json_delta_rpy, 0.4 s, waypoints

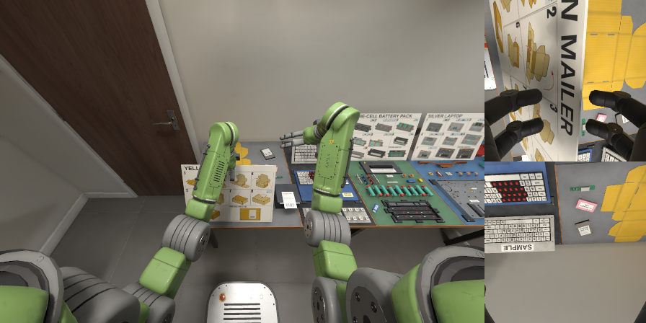R 629 -277 339, 54 -1 -84, 2 100 0, 126, tips 18 -101 127, 18 101 130, -18 101 130, -18 -101 130. L 564 52 237, 21 0 -98, 98 -3 21, 48, tips 18 32 131, 18 -32 131, -18 -32 131, -18 32 130. Base. Camera 113 -2 810, 66 -1 -75, -1 -100 0

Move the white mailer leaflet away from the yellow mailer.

{"right": {"position": {"x": -0.3, "y": 0.1, "z": 0.1}, "thumb": {"thumb_x": 0.0, "thumb_y": -0.7, "thumb_z": -1.0}, "index": {"index_x": 0.0, "index_y": 1.5, "index_z": -1.4}, "middle": {"middle_x": 0.0, "middle_y": 1.5, "middle_z": -1.4}, "ring": {"ring_x": 0.0, "ring_y": -1.5, "ring_z": -1.4}}, "left": {"position": {"x": -1.7, "y": -0.3, "z": 1.8}, "thumb": {"thumb_x": 0.0, "thumb_y": -0.1, "thumb_z": 0.0}, "index": {"index_x": 0.0, "index_y": 0.3, "index_z": 0.0}, "middle": {"middle_x": 0.0, "middle_y": 0.3, "middle_z": 0.0}, "ring": {"ring_x": 0.0, "ring_y": 0.2, "ring_z": 0.0}}, "base": {"forward": 0.0, "left": -0.1, "turn_left": 0.0}}
